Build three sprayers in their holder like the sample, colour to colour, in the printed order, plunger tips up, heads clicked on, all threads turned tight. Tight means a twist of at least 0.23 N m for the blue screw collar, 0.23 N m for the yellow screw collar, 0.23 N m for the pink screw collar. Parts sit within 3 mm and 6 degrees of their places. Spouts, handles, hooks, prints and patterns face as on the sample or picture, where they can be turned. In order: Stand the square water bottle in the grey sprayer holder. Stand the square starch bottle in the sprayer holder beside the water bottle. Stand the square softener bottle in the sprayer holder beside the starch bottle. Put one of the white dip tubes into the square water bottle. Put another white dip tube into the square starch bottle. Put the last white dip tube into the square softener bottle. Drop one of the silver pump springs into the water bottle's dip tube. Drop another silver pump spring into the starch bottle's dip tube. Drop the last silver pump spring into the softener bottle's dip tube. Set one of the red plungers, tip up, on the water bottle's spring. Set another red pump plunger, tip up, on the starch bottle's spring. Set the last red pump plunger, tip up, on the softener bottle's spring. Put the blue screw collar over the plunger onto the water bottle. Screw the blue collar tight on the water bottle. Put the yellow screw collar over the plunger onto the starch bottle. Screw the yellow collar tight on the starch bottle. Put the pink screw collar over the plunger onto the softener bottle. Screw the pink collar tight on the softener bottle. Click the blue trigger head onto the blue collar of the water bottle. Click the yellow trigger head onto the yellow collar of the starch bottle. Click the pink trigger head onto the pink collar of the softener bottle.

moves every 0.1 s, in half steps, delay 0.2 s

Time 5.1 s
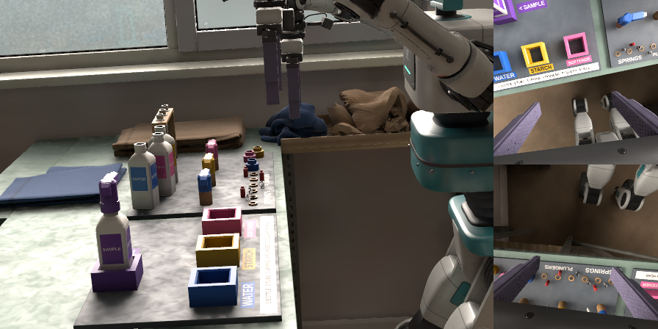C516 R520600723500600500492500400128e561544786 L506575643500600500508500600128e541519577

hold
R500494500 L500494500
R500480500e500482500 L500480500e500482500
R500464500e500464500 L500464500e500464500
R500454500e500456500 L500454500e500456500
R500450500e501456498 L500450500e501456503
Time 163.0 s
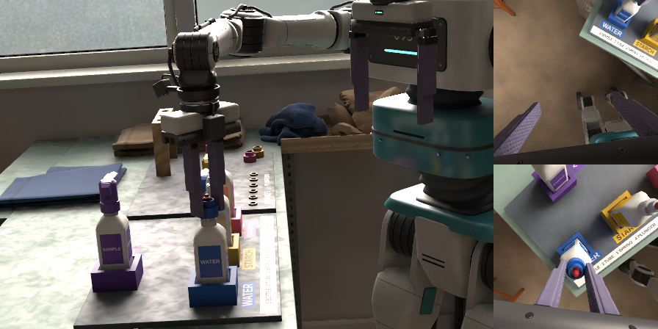C516 R473607569500600500576500565033e491542642 L549568557500600500444500583128e615510523

R500508500500612500500e499500502
R500508500500612500500e499498502
R500508500500612500500e499498502
R498508499500610500500e501498504
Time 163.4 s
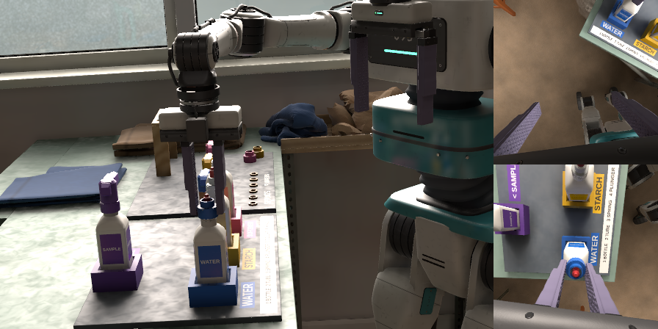C516 R473607569500600500597500477033e492542642 L549568557500600500444500583128e615510523

R498506499500610500500e501500504
R500506500500612500500
R500506500500612500500
R500506500500610500500e501496498
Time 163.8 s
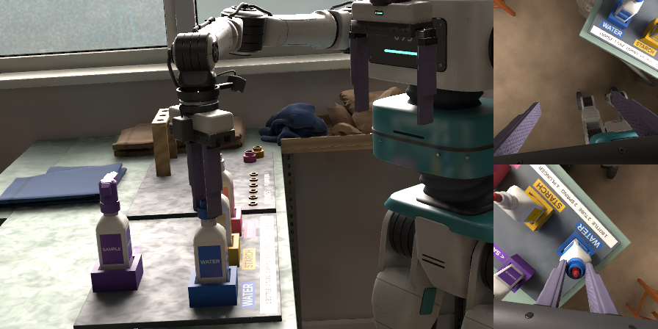C516 R473607569500600500548500412033e492541642 L549568557500600500444500583128e615510523

R500506500500610500500
R500504500500612500500
R500504500500612500500
R500504500500612500500e501494498
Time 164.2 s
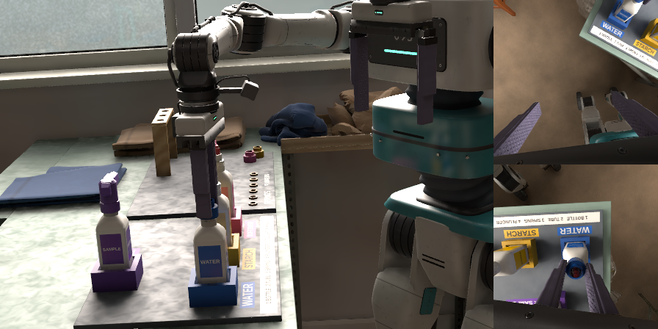C516 R473607569500600500468500405033e492540642 L549568557500600500444500583128e615510523

R500504500500612500500
R500504500500610500500
R500502500500602500500
R500502500500564500500e501496498
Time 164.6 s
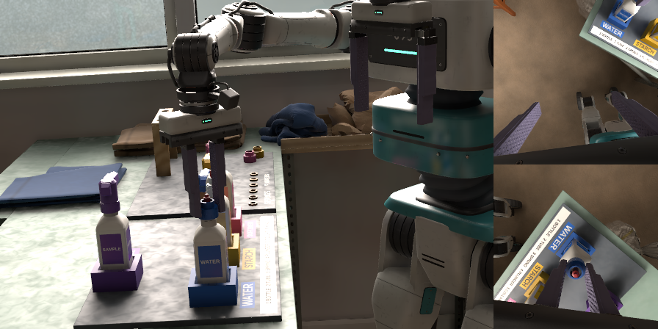C516 R473608569500600500408500461033e492540642 L549568557500600500444500583128e615510523

R500502500500522500500
hold
hold
R498502499500496500510
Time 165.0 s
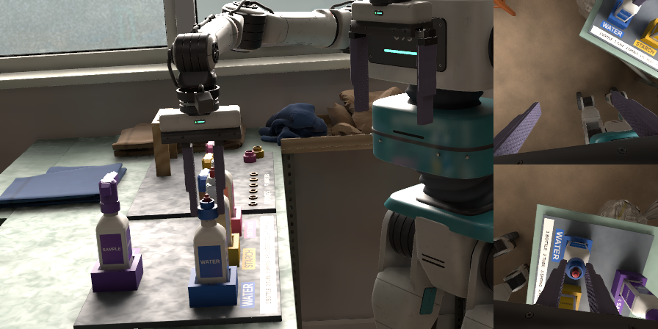C516 R473608569500600500400500499033e492539642 L549568557500600500444500583128e615510523

R498500499500486500500
R500500500500448500500
R500500500500410500500
R500500500500394500500e500500500
